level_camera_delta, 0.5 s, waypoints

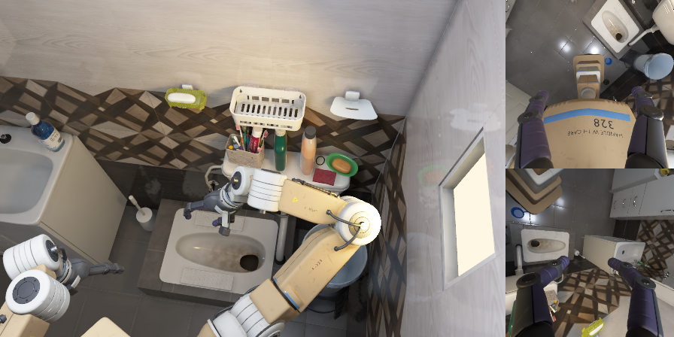R -188 1025 399, -57 82 -3, -82 -57 5, 60, tips 0 -40 146, 0 36 147. L -406 914 198, 0 100 0, 81 0 58, 126, tips 0 75 146, 0 -74 147. Camera 2379, -5 88 47, 100 6 0

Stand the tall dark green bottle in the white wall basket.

R521559583487550542494t500504500i500499500 L500500500
